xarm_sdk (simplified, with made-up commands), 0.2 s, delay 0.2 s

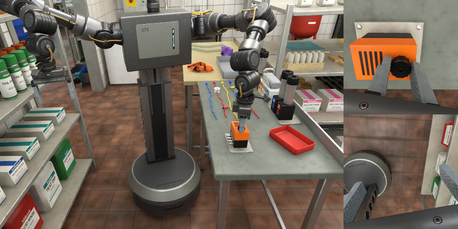R 376 -482 259, 0 0 -100, 0 -100 0, 110. L 591 241 102, 0 0 -100, 88 -48 0, 29. Base. Camera 1328 -233 660, -84 20 -50, 25 97 -4
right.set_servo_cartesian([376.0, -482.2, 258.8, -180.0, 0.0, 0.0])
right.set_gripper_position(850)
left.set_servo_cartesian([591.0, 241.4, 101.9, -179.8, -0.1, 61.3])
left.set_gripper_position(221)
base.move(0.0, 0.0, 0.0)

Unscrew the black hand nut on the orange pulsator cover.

right.set_servo_cartesian([375.6, -482.3, 258.9, -180.0, 0.0, 0.0])
left.set_servo_cartesian([591.9, 240.7, 104.8, -179.8, -0.1, 113.0])
left.set_gripper_position(147)
base.move(0.2, 0.0, 0.0)
